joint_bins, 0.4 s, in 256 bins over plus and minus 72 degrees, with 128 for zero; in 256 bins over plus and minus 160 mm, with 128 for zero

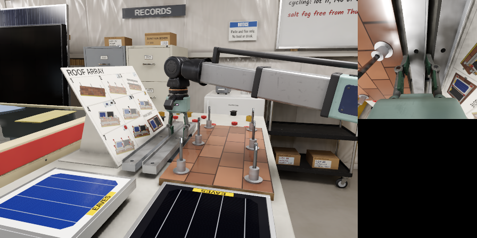R joints -89 97 144 145 0 -97 70, 59 742 916, 0 0 -100, -33 94 0, 38. Torso joints 557. Base. Camera -613 271 1157, 80 56 -22, 57 -82 0

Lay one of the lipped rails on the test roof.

128 129 128 128 128 127 128 68 128 128 128 128
